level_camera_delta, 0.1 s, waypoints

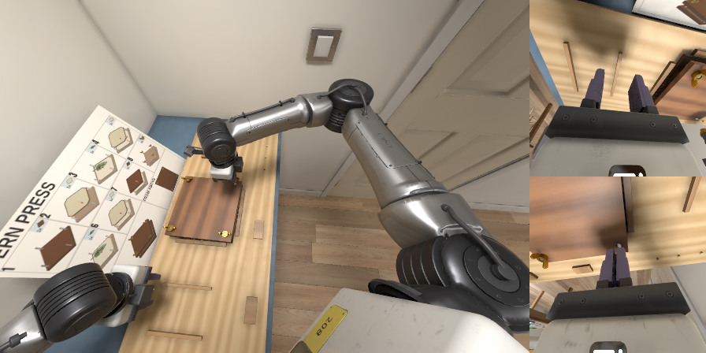R -109 483 262, 0 100 0, 9 0 100, 3. L -278 491 -35, 0 100 0, 8 0 100, 40. Base. Camera 605, 0 88 48, 100 0 0

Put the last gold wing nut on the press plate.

R499513500500499500498 L500500500500500501500 B500499500
